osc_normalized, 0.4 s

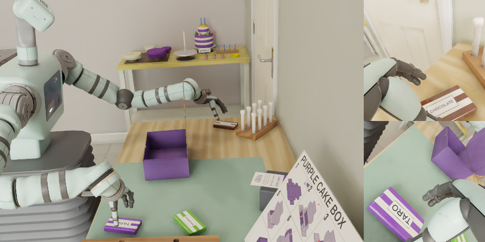R 369 -392 863, 0 0 -100, 26 97 0, 74, tips 12 -4 104, 18 83 105, 3 82 105. L 715 288 859, 47 -24 -85, -46 -89 -1, 75, tips 13 4 104, 18 -83 105, 3 -83 105. Base. Camera 585 -1314 1533, -3 92 -40, 100 -1 -8

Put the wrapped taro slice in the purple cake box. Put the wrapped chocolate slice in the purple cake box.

[-0.054, 0.085, -0.242, 0.000, 0.001, -0.011, -0.67, 0.000, 0.037, 0.000, 0.000, -0.036, 0.000, 0.000, -0.036, 0.000, 0.082, -0.027, -0.208, -0.011, 0.008, -0.010, -0.68, 0.000, -0.037, 0.000, 0.000, 0.035, 0.000, 0.000, 0.039, 0.000, 0.000, 0.000, 0.000]
